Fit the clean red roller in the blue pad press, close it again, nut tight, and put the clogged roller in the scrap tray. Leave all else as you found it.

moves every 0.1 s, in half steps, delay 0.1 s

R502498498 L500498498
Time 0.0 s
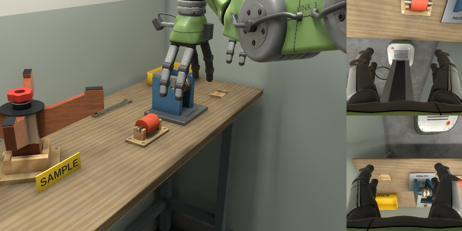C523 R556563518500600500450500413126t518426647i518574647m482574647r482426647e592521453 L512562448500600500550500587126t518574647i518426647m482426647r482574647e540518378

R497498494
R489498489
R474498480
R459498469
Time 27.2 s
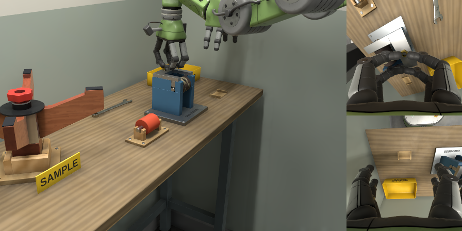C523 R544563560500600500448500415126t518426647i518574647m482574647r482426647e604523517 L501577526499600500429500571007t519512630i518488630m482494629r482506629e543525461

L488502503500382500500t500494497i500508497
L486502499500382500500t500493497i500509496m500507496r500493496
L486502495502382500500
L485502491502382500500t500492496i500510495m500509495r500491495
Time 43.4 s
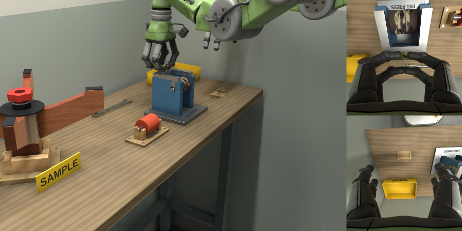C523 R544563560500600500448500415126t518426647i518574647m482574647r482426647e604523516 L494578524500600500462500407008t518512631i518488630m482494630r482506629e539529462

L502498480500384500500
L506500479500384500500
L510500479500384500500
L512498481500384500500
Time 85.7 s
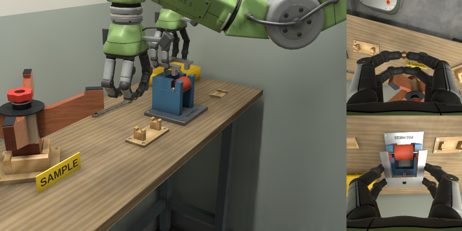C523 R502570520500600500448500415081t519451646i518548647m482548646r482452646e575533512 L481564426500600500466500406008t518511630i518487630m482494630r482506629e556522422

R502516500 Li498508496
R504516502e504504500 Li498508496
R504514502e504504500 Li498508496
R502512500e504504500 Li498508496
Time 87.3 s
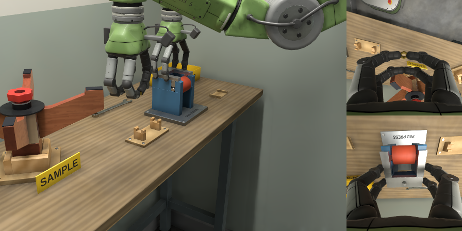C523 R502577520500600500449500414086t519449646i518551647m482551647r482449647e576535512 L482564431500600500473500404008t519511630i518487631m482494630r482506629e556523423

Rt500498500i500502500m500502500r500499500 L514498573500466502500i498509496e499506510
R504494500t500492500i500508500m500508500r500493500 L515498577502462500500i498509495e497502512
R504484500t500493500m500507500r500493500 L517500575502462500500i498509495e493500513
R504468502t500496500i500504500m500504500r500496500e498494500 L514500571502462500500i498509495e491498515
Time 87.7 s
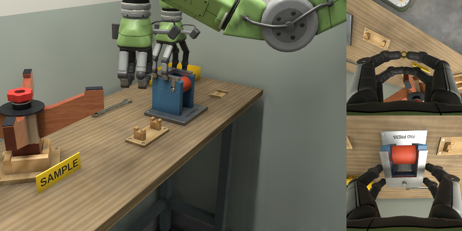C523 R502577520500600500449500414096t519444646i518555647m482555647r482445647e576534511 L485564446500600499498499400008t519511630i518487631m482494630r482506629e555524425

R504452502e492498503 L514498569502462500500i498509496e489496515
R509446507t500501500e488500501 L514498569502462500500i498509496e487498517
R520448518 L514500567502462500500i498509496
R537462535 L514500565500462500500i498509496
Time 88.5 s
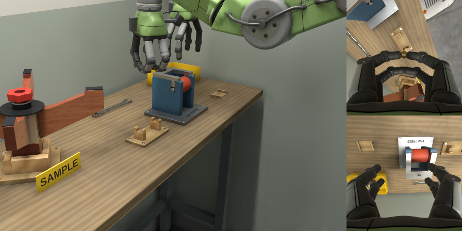C523 R516563533500600500449500414099t519442646i518558647m482557647r482443647e587529515 L490565476500600500553500415008t519511630i518487630m482494630r482506629e549526435

R574498570 L512500567502462500500i498509496
R574498570 L512500567500462500500i498509496
R574498570 L514500569500464500500i498509496
R568498564 L514498571502464502500i498509495
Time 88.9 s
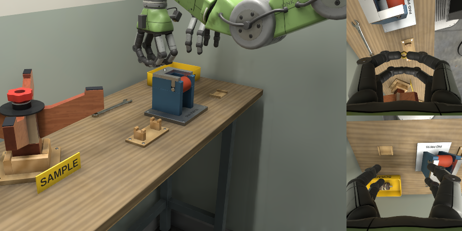C523 R532563548500600499449499414099t519442646i518558647m482557647r482443647e598528517 L492565491500600499575499433008t519511630i518487630m482494630r482506629e545527443

R559498553 L515498575502462502500i498509495
R543500538 L515498575502462500500i498509495
R528500524 L513500575502466500500i498509496
R515498513 L512508565502474500500i498509496
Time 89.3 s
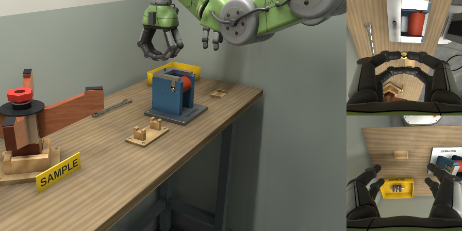C523 R543563558500600500449499414099t519442646i518558647m482557647r482443647e602527517 L495565508500600499590500457008t519511630i518487630m482494630r482506629e541528454

Re513460491 L510522551502484502500i498509496e498482524
L507530532i498509495
R502498496 L505528512i499509495
L500516500502500500500i499509495
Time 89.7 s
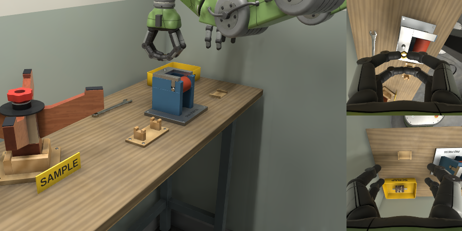C523 R544563560500600500449500414099t519442646i518558647m482557647r482443647e603527517 L497570519500600499594500466008t519511630i518487630m482494630r482506629e541527458

L500508496t500495498i499509496
Li499509496
Li499509496
Lt500494497i499508496
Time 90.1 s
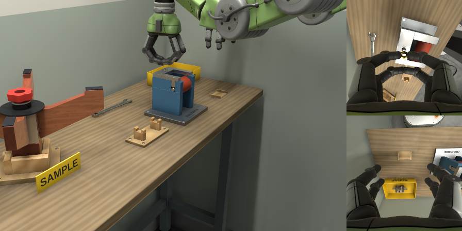C523 R544563560500600500449500414099t519442646i518558647m482557647r482443647e602527517 L497572518500600500594500466008t519511631i518487630m482494630r482506629e541527458

Li499508496
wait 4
R500500496 L500498496
L499498494
hold
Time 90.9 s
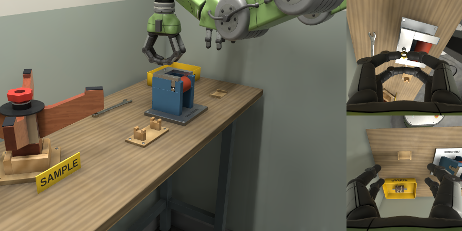C523 R544563559500600500449500414099t519442646i518558647m482557647r482443647e602527517 L497572518500600500594500466008t519511631i518487630m482494630r482506629e541527458

hold
hold
R502498498 L502506498
L502514498
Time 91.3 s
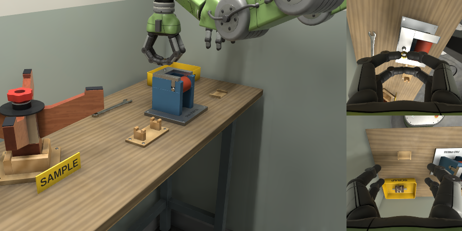C523 R544563559500600500449500414099t519442646i518558647m482557647r482443647e602527517 L497572518500600500594500466008t519511631i518487630m482494630r482506629e541528458

L500518498
L500516498
L500512498
L502510498
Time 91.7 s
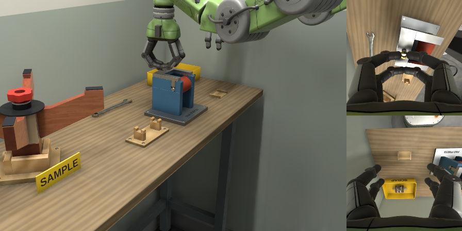C523 R544563559500600500449500414099t519442646i518558647m482557647r482443647e602527517 L497576518500600499594500466008t519511631i518487630m482494630r482506629e542529457

L502508498
L502504498
L500502498
L500502498500508500500
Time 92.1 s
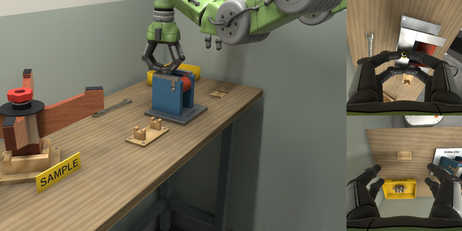C523 R544563559500600500449500414099t519442646i518558647m482557647r482443647e602527517 L497578518500600500594500466008t519511631i518487630m482494630r482506629e542530457

L494500503502548500500
L489500507502592500500
L487500511500612500500
L489500513500616502500
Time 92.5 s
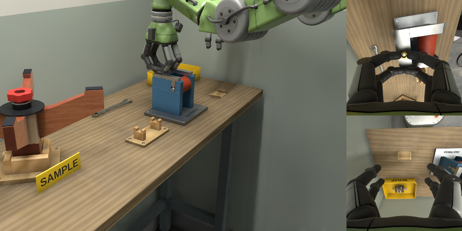C523 R544563559500600500449500414099t519442646i518558647m482557647r482443647e602527517 L495578519500600500561500421008t519511631i518487630m482494630r482506629e540527458

L495500516500616502500
L499498516500616500500
L503500516500616500500
L505500516500616500500
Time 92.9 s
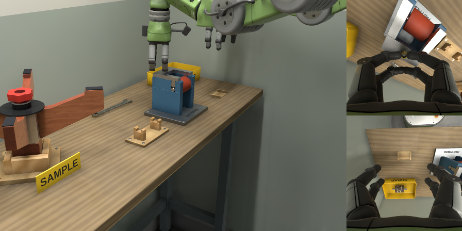C523 R544563559500600500449500414099t519442646i518558647m482557647r482443647e602527517 L494578523500600500478500402008t519511631i518487630m482494630r482506629e539524461

Re498502500 L511498513500616500500e501478510
L513500513500616500500
L517500509500616500500
L518498504502616500500
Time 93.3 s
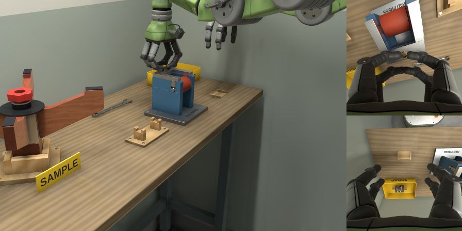C523 R544563559500600500449500414099t519442646i518558647m482557647r482443647e602527517 L496578526500600500411500454008t519511631i518487630m482494630r482506629e540520463

L520500500502614500500
L520500498500614502500
L519500492500616502500
L517500488500616500500
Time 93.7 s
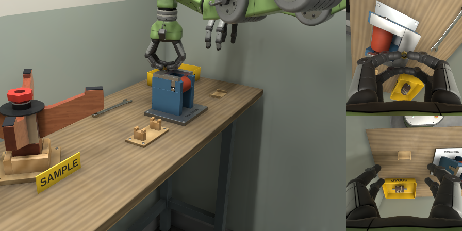C523 R544563559500600500449500414099t519442646i518558647m482557647r482443647e602527517 L500578527499600500408499539008t519511631i518487630m482494630r482506629e542519461

L515500487500616500500
L513500483500616500500
L508500481500616500500
L504500480500616500500
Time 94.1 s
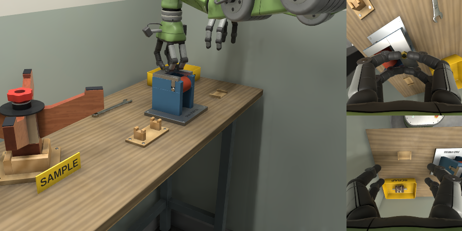C523 R544563559500600500449500414099t519442646i518558647m482557647r482443647e602527517 L502578524500600500471500596008t519511631i518487630m482494630r482506629e544517458

L500500478500614500500
L498500478500614500500
L492500481500616500500
L490500483500608500500t500494496i500507497
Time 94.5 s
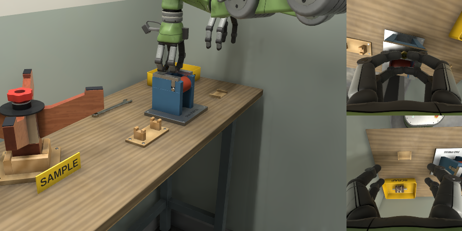C523 R544563560500600500449500414099t519442646i518558647m482557647r482443647e602527517 L502578520500600500554500584008t519511631i518487630m482494630r482506629e545515456

L493500489500568500500
hold
hold
hold
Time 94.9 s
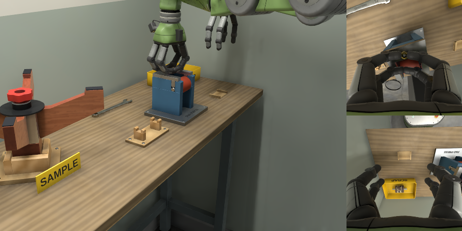C523 R544563559500600500449500414099t519442646i518558647m482557647r482443647e602527517 L501578519500600500577500564008t519511630i518487630m482494630r482506629e545514455

Lt500497498i500504499m500504498r500496498
L500498498500498500500t500500501i500501500m500501500r500499500
Lt500501500i500499500m500499500r500501500
L502500498500496500500t500501500i500498500m500498500r500502500
L502500498500490500500t500502499i500498499m500498499r500502499
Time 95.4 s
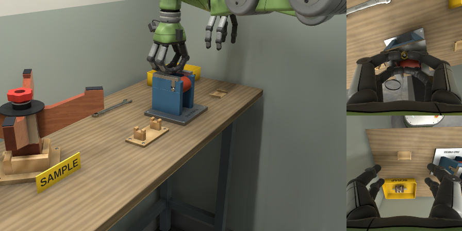C523 R544563559500600500449500414099t519442646i518558647m482557647r482443647e602527517 L501578519500600500576500565011t519513631i518486630m482493630r482507630e545514455

L504500500500478500500t500503500i500497500m500497500r500503500
L506498505500442500500t500506500i500495500m500491500r500509500
L509498511500406500500i500497501m500492501r500508501
L507498515500388500500i500499500
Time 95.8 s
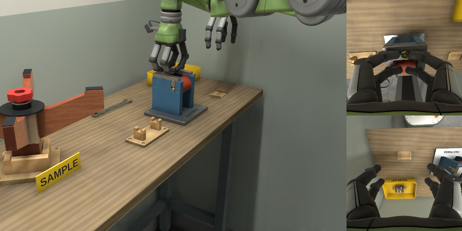C523 R544563559500600500449500414099t519442646i518558647m482557647r482443647e602527517 L502578520500600500542500591020t519518631i518482630m482486630r482514630e545516456

L503498516502386500500t500499500m500497501r500503501
L501498516502386500500i500501500
L497496514500386500500m500499500r500501500
L493498513500386500500
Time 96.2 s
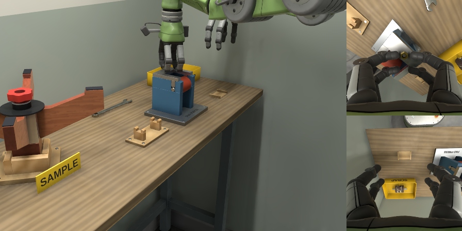C523 R544563559500600500449500414099t519442646i518558647m482557647r482443647e602527517 L502578524500600500459500591019t519518631i518483630m482483631r482517631e544518459

L491498511500386500500
L489498509500386500500
L484498505500386500500
L484498501500386500500
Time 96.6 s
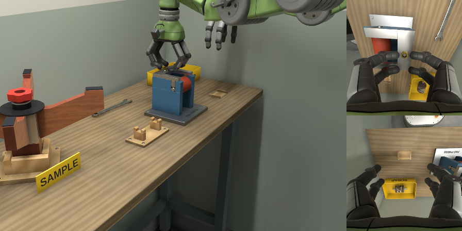C523 R544563559500600500449500414099t519442646i518558647m482557647r482443647e602527517 L499578527500600500404500529019t519518631i518483631m482483631r482517630e542520462

L484496497500386500500
L486496495500386500500
L485498491500386500500
L487498487500386502500
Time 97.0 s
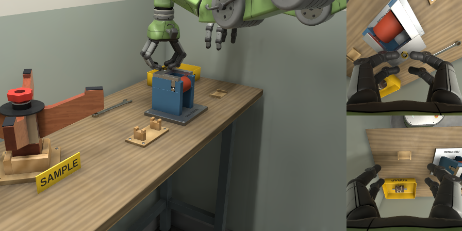C523 R544563559500600500449500414099t519442646i518558647m482557647r482443647e602527517 L496578526500600500416500446019t519518631i518483631m482483631r482517630e539523463

L489498485500386502500
L492498483502388500500
L496498482502388500500
L500498480500386500500
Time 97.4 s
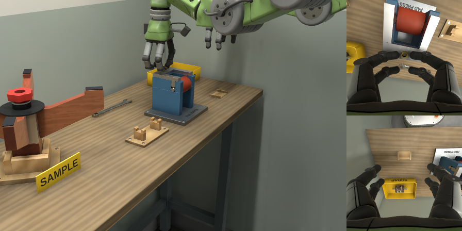C523 R544563559500600500449500414099t519442646i518558647m482557647r482443647e602527517 L494577523500600501485501401019t519518631i518483631m482483631r482517630e539526461

L502498480500386500500
L506498481500386500500
L511500483500386498500
L513500487500386498500
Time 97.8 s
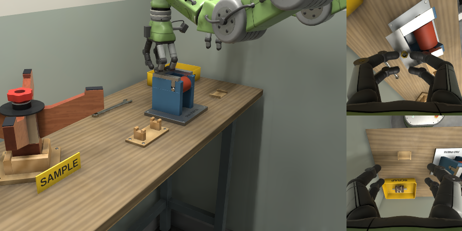C523 R544563559500600500449500414099t519442646i518558647m482557647r482443647e602527517 L495577519500600500565500424019t519518631i518483631m482483631r482517630e540530458

L513498489500394500500
L509498493500434500500
hold
L502498498
